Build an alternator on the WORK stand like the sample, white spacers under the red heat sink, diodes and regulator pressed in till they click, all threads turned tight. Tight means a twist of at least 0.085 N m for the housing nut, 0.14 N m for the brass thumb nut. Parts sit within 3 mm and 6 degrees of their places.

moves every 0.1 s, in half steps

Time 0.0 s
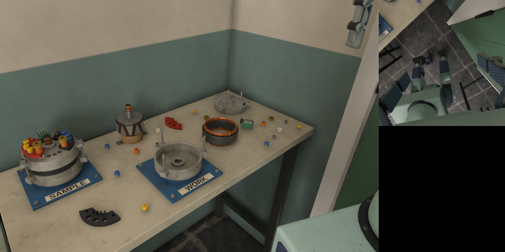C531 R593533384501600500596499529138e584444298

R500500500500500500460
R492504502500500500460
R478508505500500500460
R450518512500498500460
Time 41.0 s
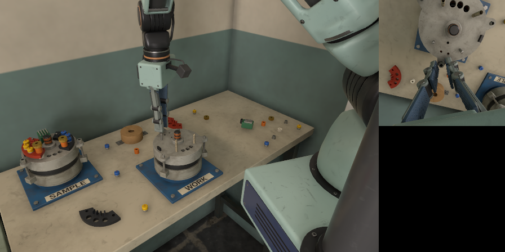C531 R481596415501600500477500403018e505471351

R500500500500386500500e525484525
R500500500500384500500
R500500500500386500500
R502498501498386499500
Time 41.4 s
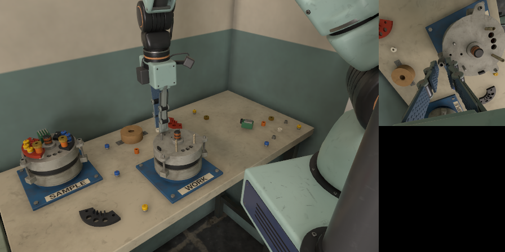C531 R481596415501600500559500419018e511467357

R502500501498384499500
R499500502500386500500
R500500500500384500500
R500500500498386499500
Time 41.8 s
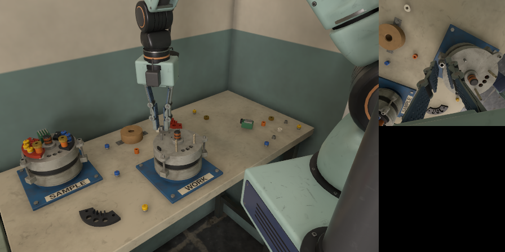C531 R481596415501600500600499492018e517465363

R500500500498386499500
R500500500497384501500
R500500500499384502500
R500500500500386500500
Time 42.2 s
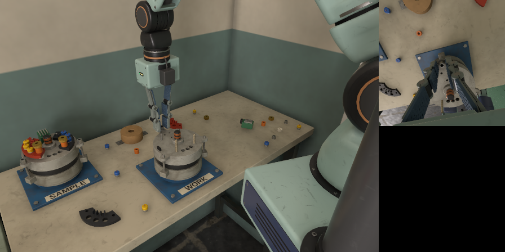C531 R481596415500600500571500570018e523464369

R500500500500386500500
R500500500500384500500e522500521
R502500501500384500500
R498500499498386499500
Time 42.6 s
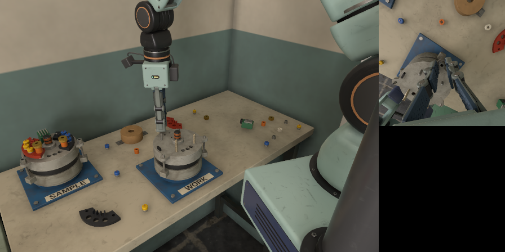C531 R481596415500600500493500600018e528464374

R500500500498386499500
R500500500500384500500
R501500498500384500500
R500500500498384499500
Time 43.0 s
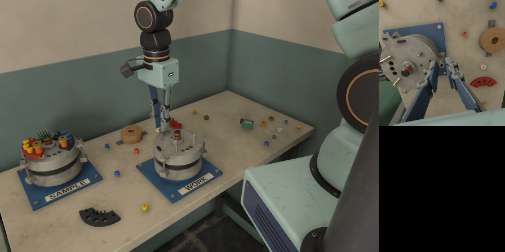C531 R480596415500600500420501560018e534464380

R500502500498384499500
R500502500500388500500
R500500500500394500500
R502500501498410499482
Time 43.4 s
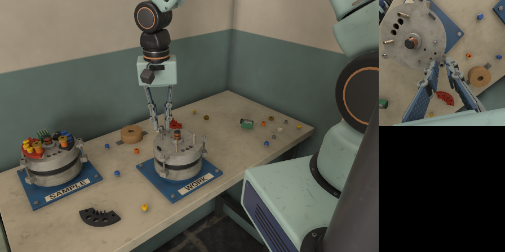C531 R480596415500600500401500484018e539466386

R500500500497446501500
hold
R500500500502498501500
hold
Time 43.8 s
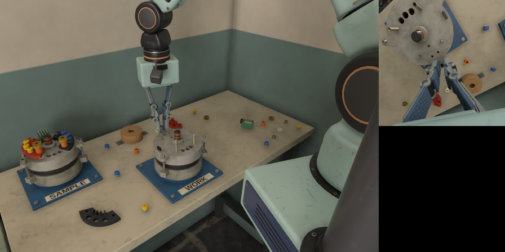C531 R480596415500600500405500468010e541467388

hold
R500500500500508500500
R500500500500538500500
R500500500500574500500e478492479
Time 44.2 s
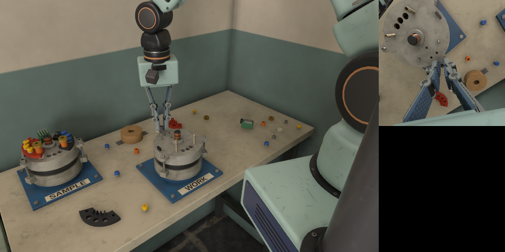C531 R480596415500600499401500487010e540467387

R500500500500598500500
R500500500500610500500
R500500500500616500500
R500500500500614500500
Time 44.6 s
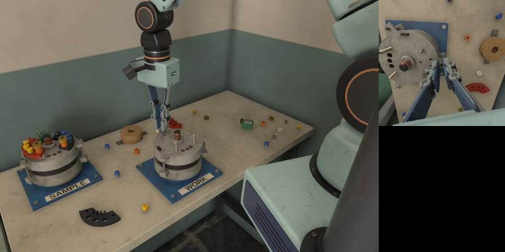C531 R480596415500600499423501564010e535465381

R500500500501614498500
R500500500501614498500
R500500500503614499500
R500500500502614501500e471496468
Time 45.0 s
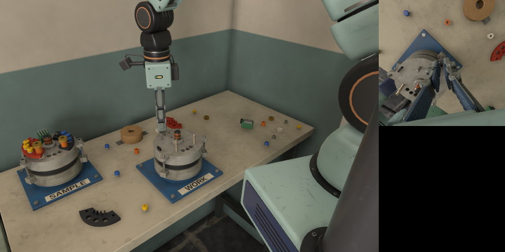C531 R481596415500600499497501600010e529464376

R500500500500614500500
R500500500500614500500
R500500500501616498500
R500500500501616498500
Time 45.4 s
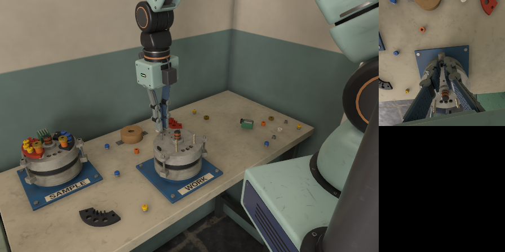C531 R481596415501600499574500567010e523464370

R500500500500614500500
R500500500500614500500
R498500499501614498500
R498500499503616499500
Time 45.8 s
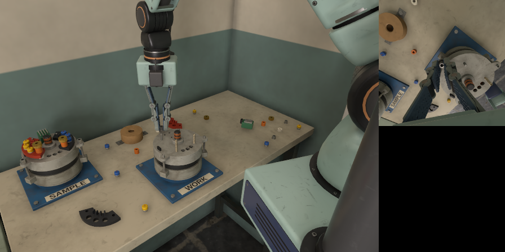C531 R481597416501600499599499488010e518465364

R498500499502614501500
R498500499500614500500e468510468
R498500499500616500500
R498500499501614498500
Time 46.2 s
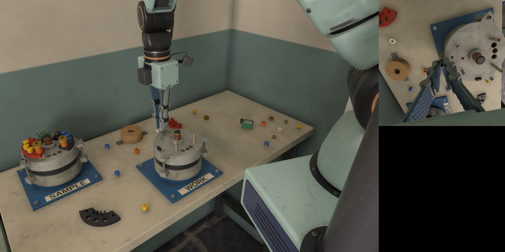C531 R481597416501600499556499417010e512467358

R498500499500614500500
R498500499500616500500
R498500499501616498500
R498500499501614498500
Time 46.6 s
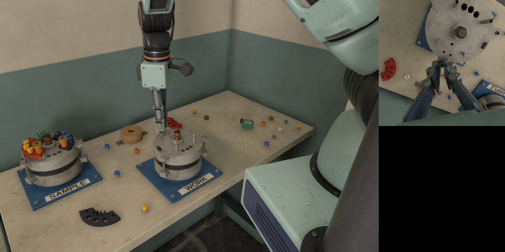C531 R481597416501600499473500404010e506470352

R498500499500614500500
R498498499500614500500
R498498499501606498500e471526468
R498498499501590498500
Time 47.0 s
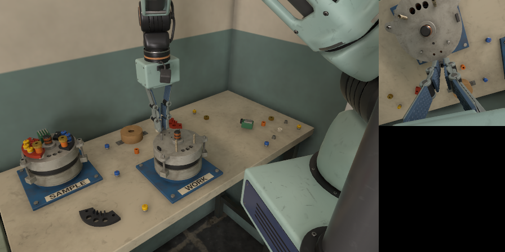C531 R481597416501600500412501453010e500475347

R498498499500554500500
hold
hold
hold
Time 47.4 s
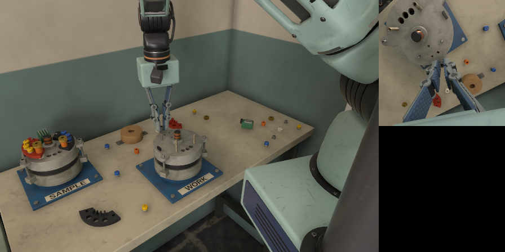C531 R481597416501600499405501467010e498477345

R498498499500500500510
R498498499500500500508
R500500500500498500500
hold
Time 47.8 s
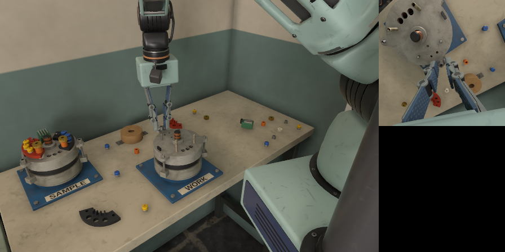C531 R481596416501600500405501467018e498477345

R503502499500478500500
R501500498500442500500
R500500500500412500500
R500498500500394500500
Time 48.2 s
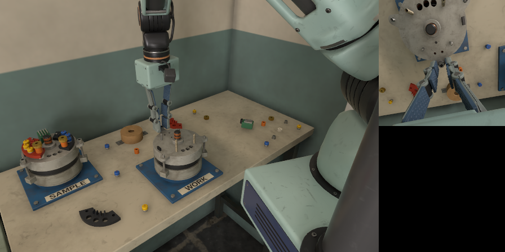C531 R481597416501600500431501427018e501474347

R500500500500388500500
R500500500500386500500
R500500500500386500500
R502500501500384500500e525484525
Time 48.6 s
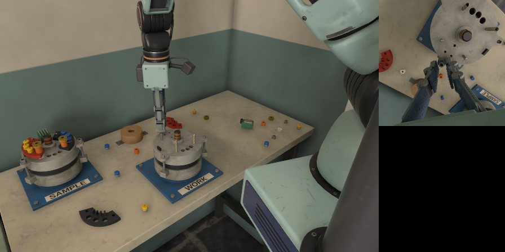C531 R481597415501600500510500400018e507469353

R502500501498386499500
R500500500498386499500
R500498500499384502500
R500498500499386502500
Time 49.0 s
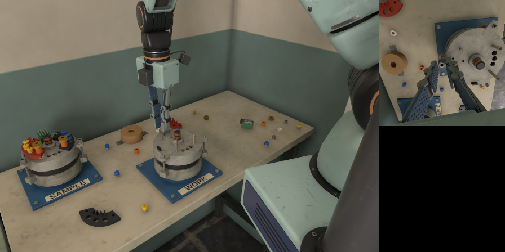C531 R481596416501600500582499442018e513466359

R500500500500386500500
R500502500500384500500
R500500500498384499500
R500500500498384499500
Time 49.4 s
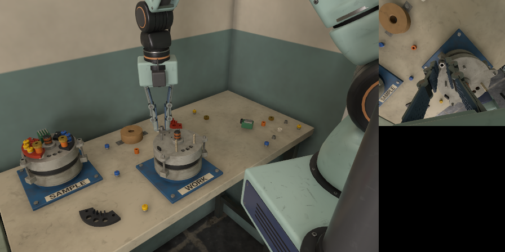C531 R481596415501600500597499525018e519465365

R500500500500384500500
R500500500500386500500
R500500500500386500500
R500500500498386499500
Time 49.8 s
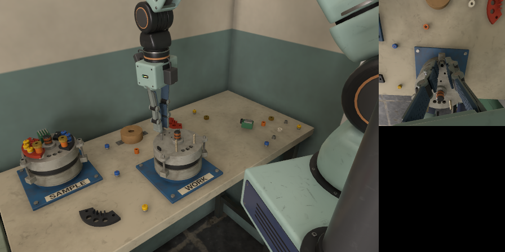C531 R480597415501600500544500590018e525464371

R500500500498386499500
R500500500499386502500e522502521
R500500500499384502500
R500500500500386500500
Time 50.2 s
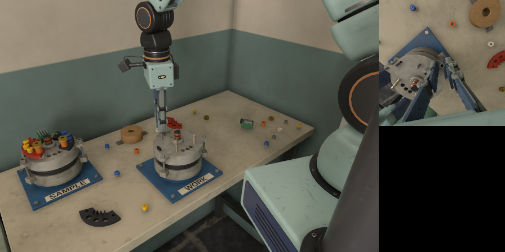C531 R480596415500600499461501592018e530464376

R502500501500384500500
R500500500498386499500
R500500500498384499500
R500502500500386500500
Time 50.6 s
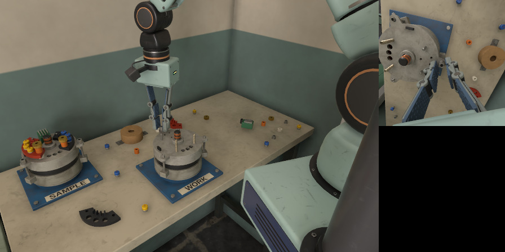C531 R480596415500600499405501531018e535465382

R500500500500392500500
R501500498500400500500
R500500500500426500482
R500500500500466500500
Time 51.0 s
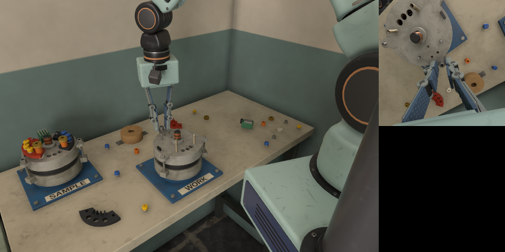C531 R480596415500600500405500469018e540467387

hold
R500500500
R500500500500500500500
hold
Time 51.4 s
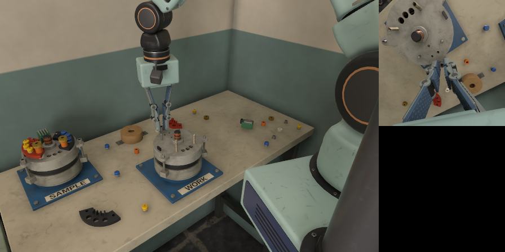C531 R480596415500600500405500468011e540467387

R500500500
hold
hold
hold
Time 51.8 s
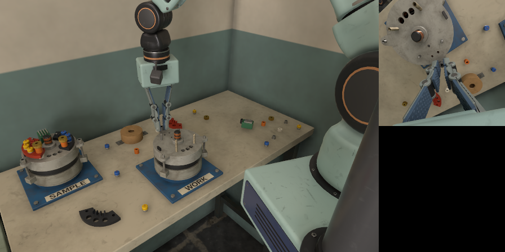C531 R480596415500600500405500468010e540467387

R500500500500520500500
R500502500500558500500
R500502500500588500500
R500502500500606500500
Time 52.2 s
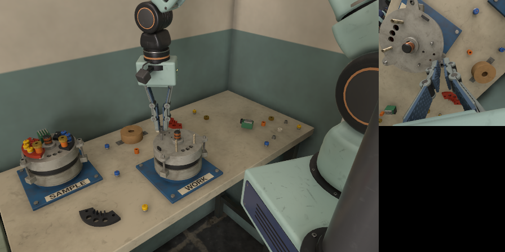C531 R480596415500600499401500515010e538466385

R500502500500612500500
R500502500500614500500
R500502500502614501500
R500502500503616499500e469492467
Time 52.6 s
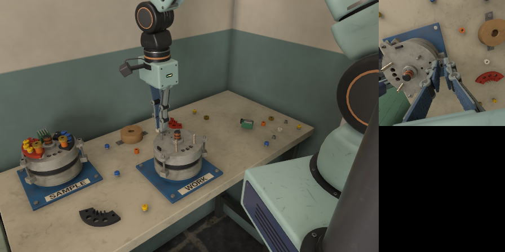C531 R480596415500600499446501584010e533465379

R500502500501616498500
R500502500500614500500
R500502500500614500500
R500500500500614500500
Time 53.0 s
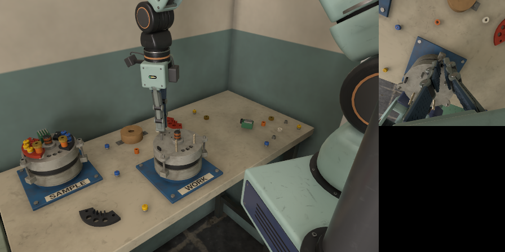C531 R481597415500600499529501596010e527464374

R500500500500616500500
R500500500500616500500
R500500500501614498500e468504468
R498500499501614498500
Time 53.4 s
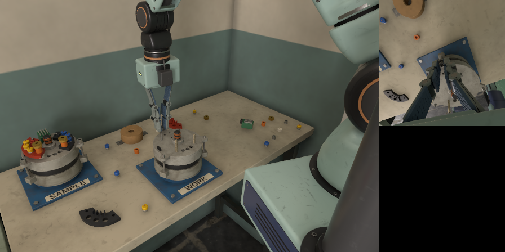C531 R481597415501600499592500540010e521464368

R498500499500614500500
R500500500500614500500
R498500499501614498500
R498500499501614498500
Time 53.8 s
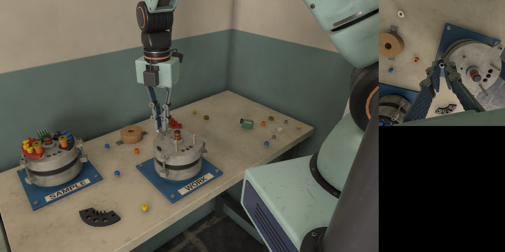C531 R481597416501600499590499457010e516466362

R498500499500614500500
R498500499502616501500e468512468
R498500499501614498500
R498500499501616498500
